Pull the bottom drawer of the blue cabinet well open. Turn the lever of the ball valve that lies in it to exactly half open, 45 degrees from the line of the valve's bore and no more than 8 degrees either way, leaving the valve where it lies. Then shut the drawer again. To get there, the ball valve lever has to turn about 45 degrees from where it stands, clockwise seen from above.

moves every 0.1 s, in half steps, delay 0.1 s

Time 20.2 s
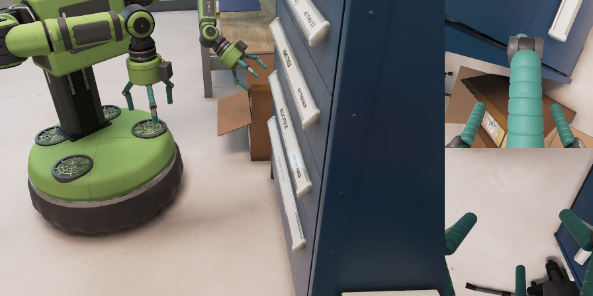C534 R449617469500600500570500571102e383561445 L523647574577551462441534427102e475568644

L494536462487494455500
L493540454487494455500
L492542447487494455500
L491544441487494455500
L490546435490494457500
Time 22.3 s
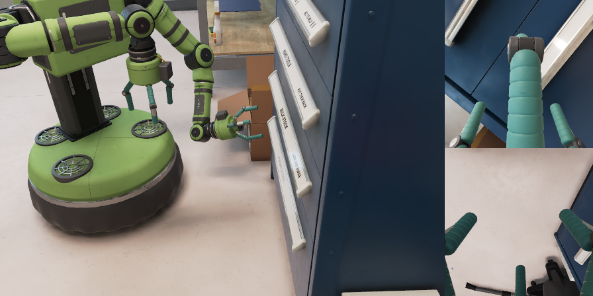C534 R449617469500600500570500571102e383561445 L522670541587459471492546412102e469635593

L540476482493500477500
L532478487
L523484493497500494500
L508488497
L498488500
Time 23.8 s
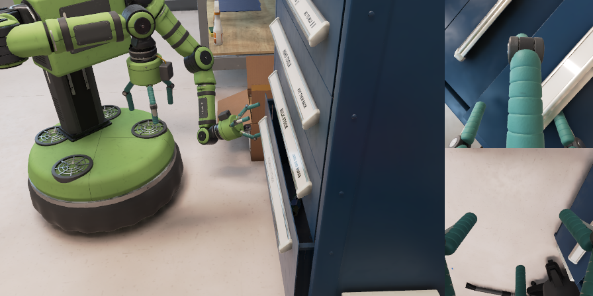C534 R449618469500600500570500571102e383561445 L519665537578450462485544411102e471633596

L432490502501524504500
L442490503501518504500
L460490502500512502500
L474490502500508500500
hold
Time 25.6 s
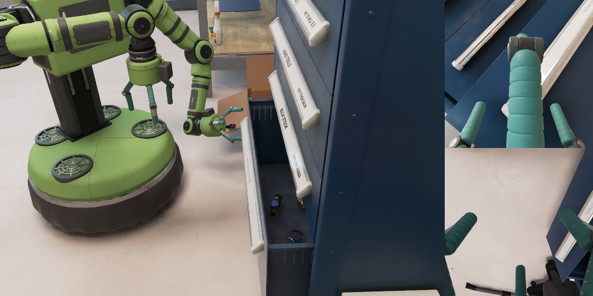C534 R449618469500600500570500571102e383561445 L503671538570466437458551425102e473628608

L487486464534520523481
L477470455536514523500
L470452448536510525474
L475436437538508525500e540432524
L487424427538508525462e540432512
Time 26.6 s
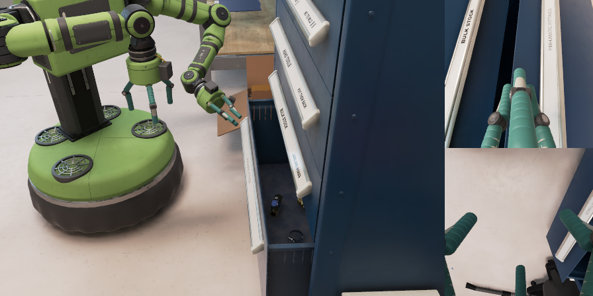C534 R449617469500600500570500571102e383561445 L503650513560529426429561466015e490601614

L546472469543496516500
L541484480544492514500
L539492488544490514492
L536504495544490512500
L536512499544488510500
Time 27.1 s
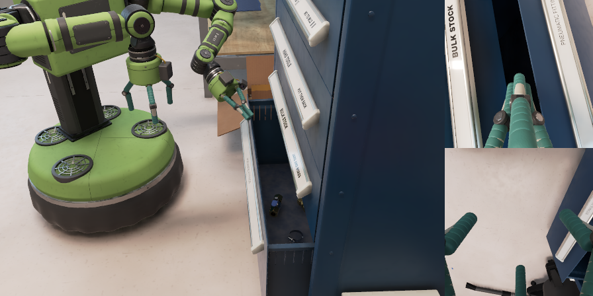C534 R449617469500600500570500571102e383561445 L513644507558557442423562483002e496593604

L537526503544486508500
L537534503544486508500e512488430
L537546505541486506500e508494428
L537552505539486504500
L529550504531488502500
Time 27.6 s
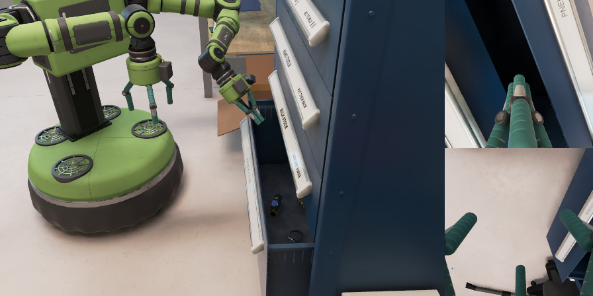C534 R449617469500600500570500571102e383561445 L521651507559575470421561495002e498591590

L519538503522492501500
L502520502512496500500
L486508502508500501500
L464502499508506499500
L443502498510512499500
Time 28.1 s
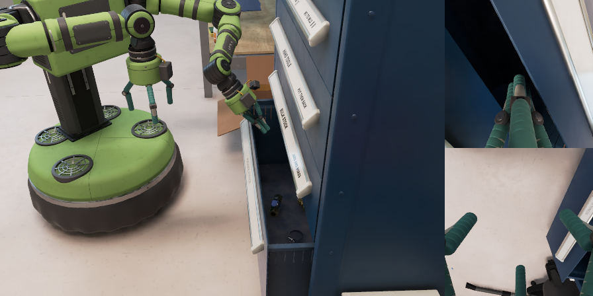C534 R449617469500600500570500571102e383561445 L523657508559579483420560500002e498592584

L421502498516520500500
L401504498523528503500
L374508498529536504500
L365510500531538504500
L369512501531538502500e490504447
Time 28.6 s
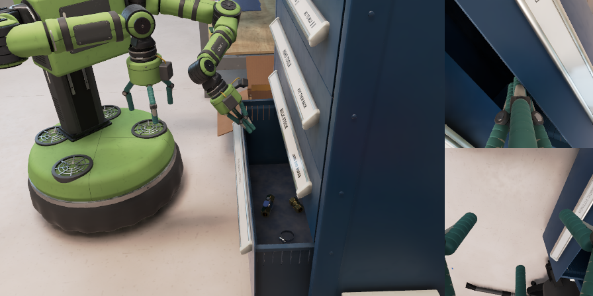C534 R449617469500600500570500571102e383561445 L507656507559580485423560521002e497593578

L381512503531536502500e487504441
L387514504532534499500e484506436
L387514504533534501500e480510432
L386514507533536501500
L384516509531536502500
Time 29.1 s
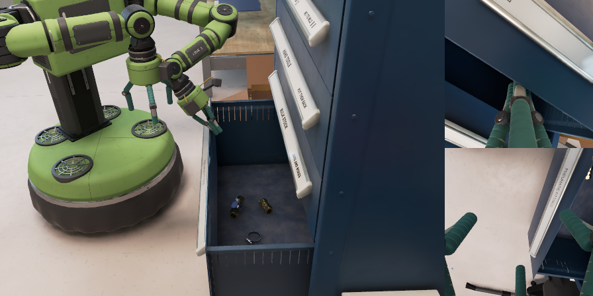C534 R449618469500600500570500571102e383561445 L483656506556582488433553552002e494593565

L392516510529532502500
L404516510527528502500e468504432
L423516509524524500500e470490436
L439514509518520499500e473478441
L456512506512514500500e477480455
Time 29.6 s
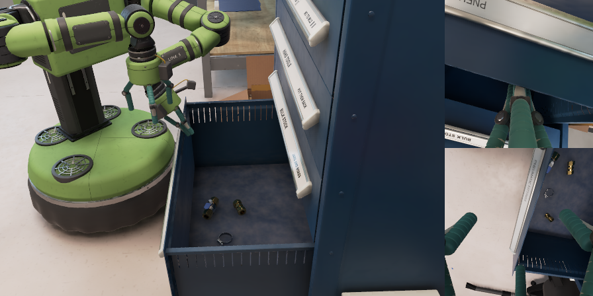C534 R449617469500600500570500571102e383561445 L463657507554584491447542573002e487592550

L470510504508508501500e485480468
hold
hold
hold
R502502500500504500500 L501510506500498502500
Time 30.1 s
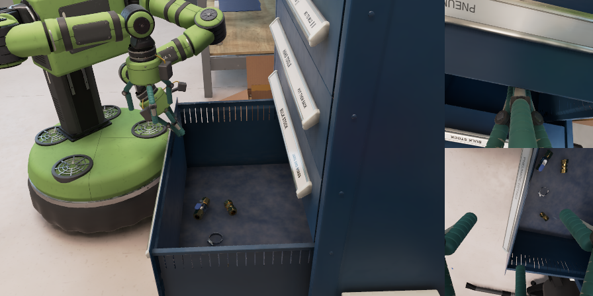C534 R449617469500600500570500571102e383561445 L459657507554584492450539577002e486589546

R506504499500510500497 L505510507501492504500
R512508498498518500500 L518510512497484508500
R518512497498526500496 L528506512494474511510
R522516499498536500500 L536502511492466511504
R526518500498542500496 L536500511490460514503
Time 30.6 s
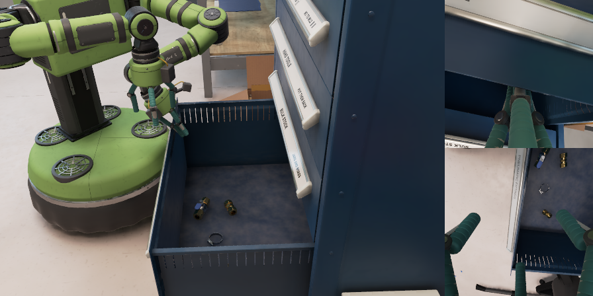C534 R451619469500600499580501560096e385562446 L463658509549587497438537569012e489590552

R529520502498544500500 L534502509488456516500
R529522504498546500497 L532502511488456516505
R529524504498546500500 L530504510488456516500
R527526506498546500496 L525504508490456516504
R527528508496544501500 L521504505488456516500
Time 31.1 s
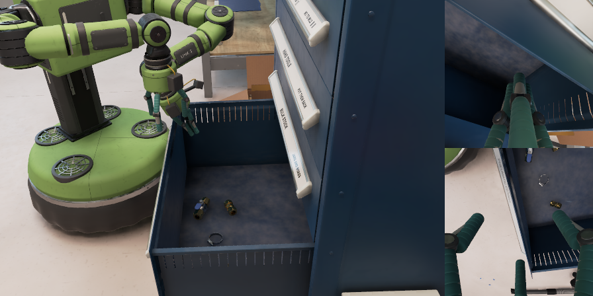C534 R458624470498600498596502529085e392564450 L470659511538592504415533541011e493591561

R527528508496544501497 L519504503488456516504
R525528508496544501500 L517504504488458516500
R525528508498546500496 L514504502490458516504e508504527
R522530511498546500500 L514504500490458516500e508502525
R522530513498546500497 L512504498488456516505e506504525
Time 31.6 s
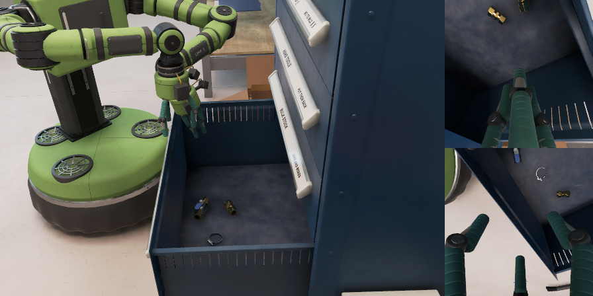C534 R463630471497600497600503495079e398567454 L473659512525597507403524509019e495593567

R520530513498544500500 L510506497488456516500e506506527
R518530512498544500497 L507506495488456516505
R514532514496544501500 L507508493488458516500
R514532514496546501496 L507506491488458516506
R513532516496546501500 L503508492488458518500
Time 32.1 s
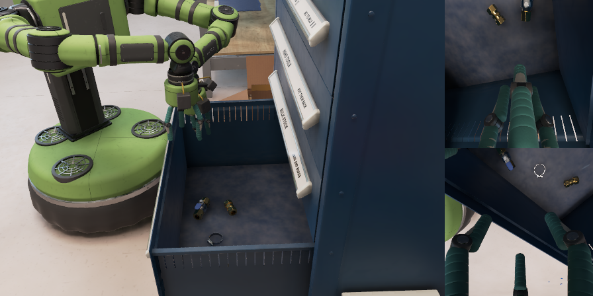C534 R467637474495600496592503461069e403571459 L475661511511599504404512475034e495595573

R511534517498546500497 L502508490490456518505
R509534517498544500500 L501510490490456516500
R509532517498544500496 L501510490490456516505
R507532517498546500500 L498510488488458516500
R507532517498546500497 L499510490488456516504
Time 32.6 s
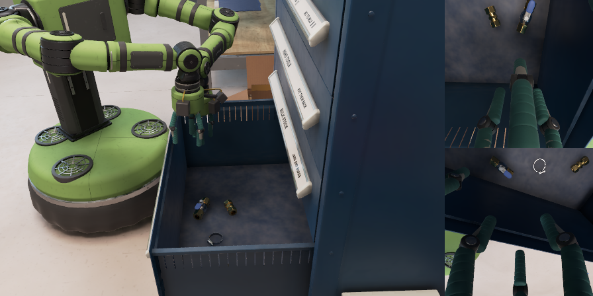C534 R469644478493600496573503432062e407575463 L475663508498600497417497444044e495598577

R505532518496546501500 L498510488488456516500
R505534518496544501497 L499512490488456516504
R505534518496544501500 L498510488488458516500
R505534518498544500496 L501510490488458516500
R503532518498546500500 L501510490488458516500
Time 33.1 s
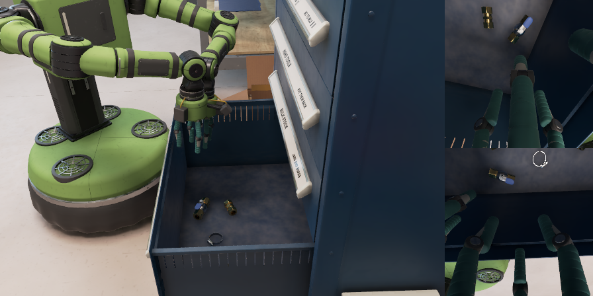C534 R470652482491600497546501411052e410579466 L475665506489598486441482421052e495601582

R503532518498544500500 L503510492490458516503
R502528516498538500500 L505508495492464513500e500504524
R502526514498530500500 L505504495492470511500
R501518510498522500500 L506502497493480507500
R501512506498514500497 L504502499497486505500
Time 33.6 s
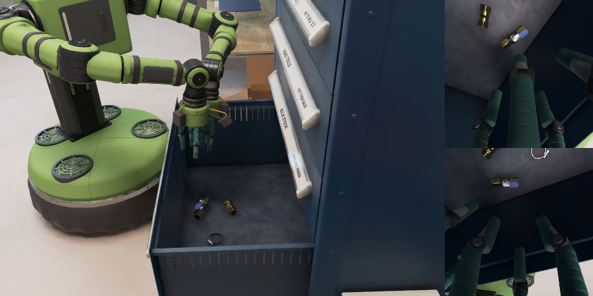C534 R471658485490599498520500402052e411583469 L476667505484596476466472410055e494603587

R500504502500508498500
hold
hold
R500500500500500500500
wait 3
Re505482503
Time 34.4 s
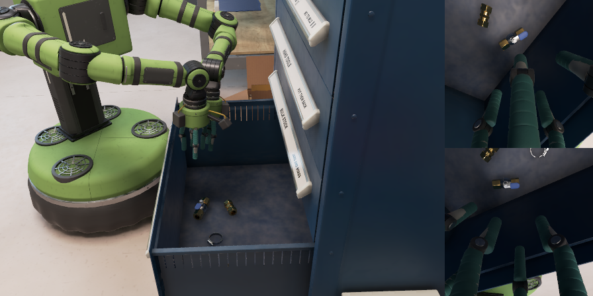C534 R471658486490599498517500401049e411583469 L476667505484596475468471410055e494603588

Re509472507
Re512454512
Re514454516
Re515454522
R500500500e514458524 Le500502498
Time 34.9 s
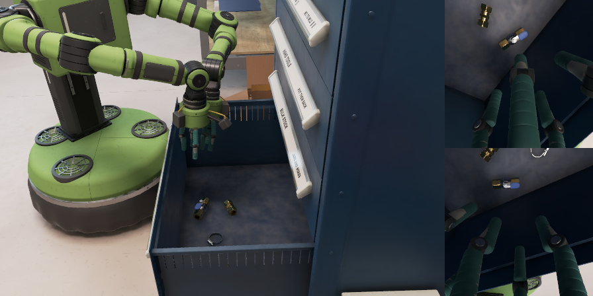C534 R471658486490599498517500401049e413575471 L476667505484596475468471410055e494603588

Re516456528
hold
hold
hold
R500500500
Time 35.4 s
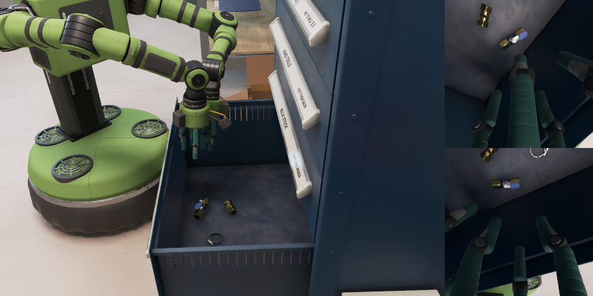C534 R471658486490599498517500401049e415569475 L476667505484596475468471410055e494603588

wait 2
Le504490499
Le510476497
L500500498e515458492
Le516450487
Le516446486
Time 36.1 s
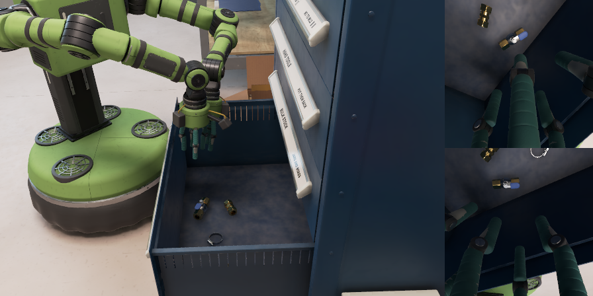C534 R471658486490599498517500401049e415569475 L476667504484596475468471410055e496597586

Le515442482
Le513442482
Le511440480
Le507446479
Le504446475
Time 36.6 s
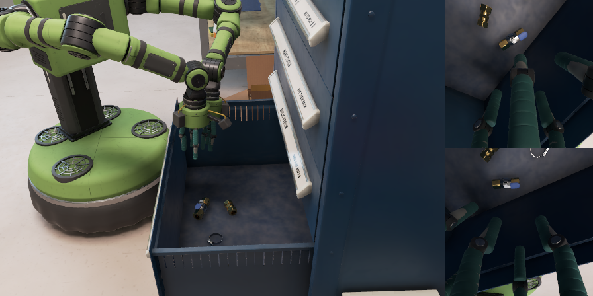C534 R471658486490599498517500401049e415569475 L476667504484596475468471410055e499585582

Le502446471
Le500456476
hold
hold
hold
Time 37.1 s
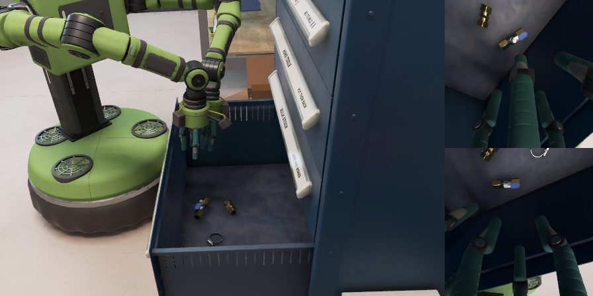C534 R471658486490599498517500401049e415569475 L476667504484596475468471410055e499577578

hold
R500500500 L500500500
R500508500e500510500 L500508500e501508504
R500522500e500522500 L500522500e501522504
R500538500e500538500 L500538502e501538504
R500550500e500550500 L500550500e500548502
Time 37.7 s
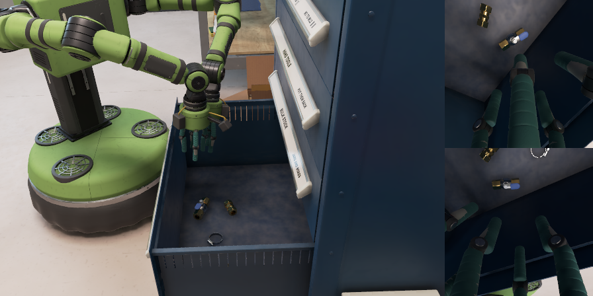C534 R471662486490599498517500401049e415572475 L476670504484596475468471410055e499581578

R500562500e502560502 L500562500e500558500
R500564500e502562502 L500564500e500560500
R500562500e502562502 L500562500e500560500
R500560500e500560502 L500560500e500558500
R500558500e500558500 L500558500e500556500
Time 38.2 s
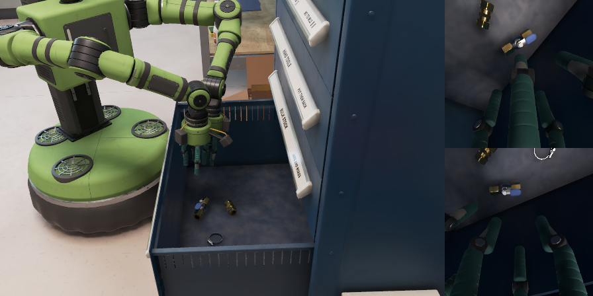C534 R471675486490599498517500401049e416586475 L476683505484596475468471410055e499594578

R500554500e500556500 L500554500e500554502
R500554500e500556500 L500554500e500556502
R500556500e500556500 L500556500e500556502
R500554500e500554500 L500554500e500554502
R500556500e500554500 L500556500e500554500
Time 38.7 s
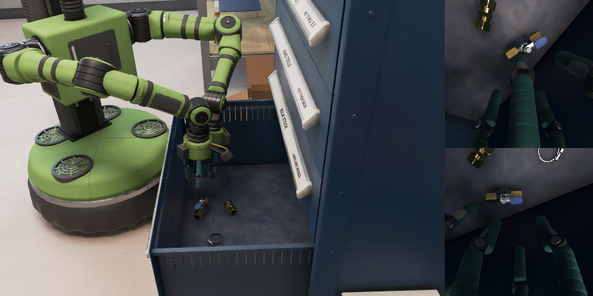C534 R471688486490599498517500401049e416598475 L476696505484596475468471410055e499606578

R500552500e500552500 L500550500e500550500
R500550500e500550500 L500550500e500550502
R500546500e500548500 L500546500e500548502
R500540500e500544498 L500540500e503544506
R500530500e498534498 L500530500e501534504
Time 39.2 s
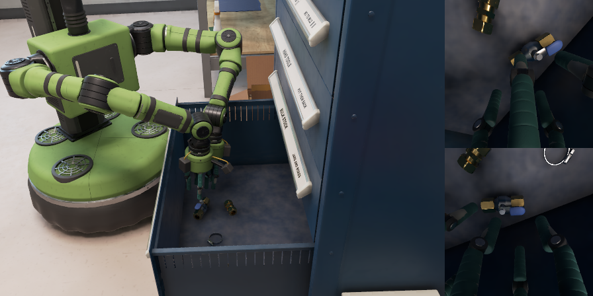C534 R471698486490599498517500401049e416609475 L476707505484596475468471410055e499617578

hold
hold
hold
hold
hold
hold
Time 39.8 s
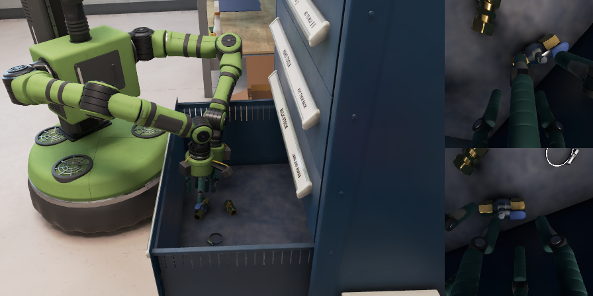C534 R471700486490599498517500401049e415611475 L476708505484596475468471410055e499619578

R500506500 L500506500
R500514502 L498514498
R500526502500498500500e499530496 L498526498498498500500
R501538504500496500500e497546496 L498538498e500510498
R501546504e497558496 L498546498498496502500e496522488
R501548504500496500500e500556502 L495548497500496500500e494530485
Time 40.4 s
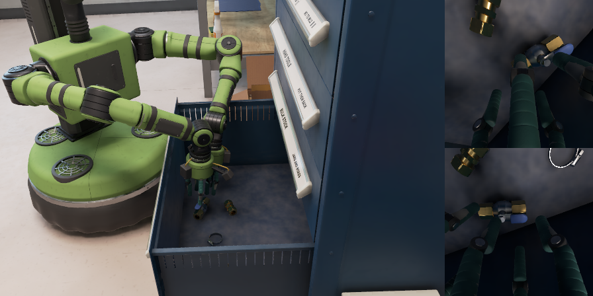C534 R471705486490599498518500402049e415618475 L476713504484595474469470410055e499622576

R501546504e499550504 L495546497e494528487
R501540504 L495540497500498500500
R501530504500498500500 L500530498500498500500
R500520502 L498520500
hold
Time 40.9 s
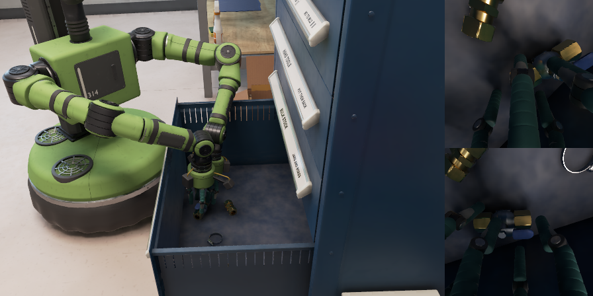C534 R471714487490599498520500402049e415626476 L475722504484595474471471409055e497627574

hold
hold
R500500500500500500460 L500504500500500500460
R500500500500500500460 L500504500500500500460
R500500500500500500460 L500504500498500500460
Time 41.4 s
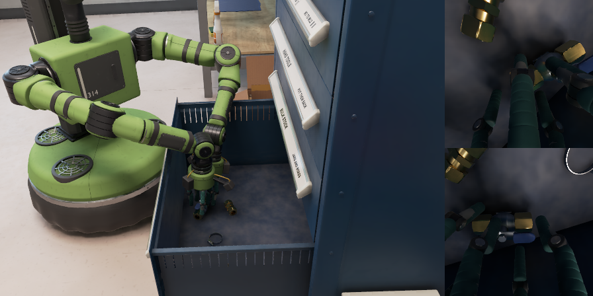C534 R471714487490599498520500402046e415626476 L475722504485595475472471409050e497627574

R500500500500500500461 L500502500498500500460
L500500500
hold
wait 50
R498502500500504500500 L500500500500498500500
R496502501500510502500
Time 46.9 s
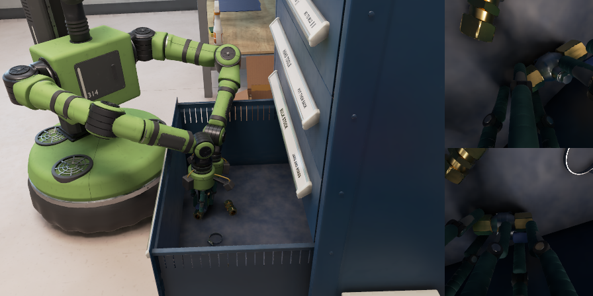C534 R471714487490600498520500402022e415626476 L475723504484595474472470409031e497628574

R494502501498520502500 L498500500500494500500
R494502501496530503500e498506500 L496500501500490502500
R494500501494538503500 L496500501500488502500
R494500501494544503500e496508499 L494500501500486502500
R494500503494544503500
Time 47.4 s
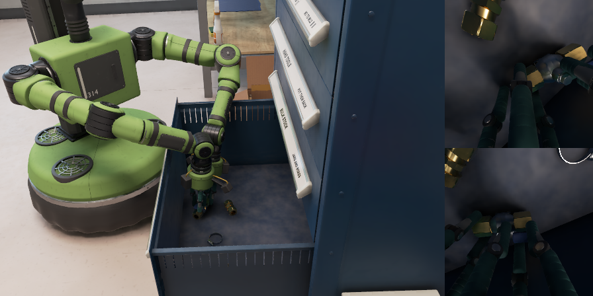C534 R470714487488599498503498400022e415627476 L475723504486595473475470408031e497627574

R494500503494544503500 L496500503502492500500
R495502505494544503500
R495502505494544503500
R493502505497544505500 L498500500500498500500
R493502507497544505500
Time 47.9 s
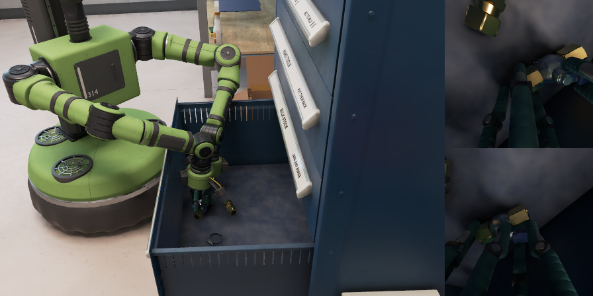C534 R468714488486599498472494404023e415627476 L474723504487595473479470407031e497628574

R495502507497544505500
R495502507497542505500
R497502505499534504500
R497502505498524502500
hold
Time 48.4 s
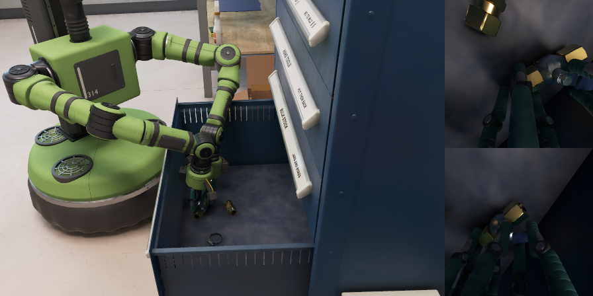C534 R467714489482598501447491416023e415628477 L474723504487595472479470407031e497628574

R500502502500508500500
hold
hold
R500502500500504500500
hold
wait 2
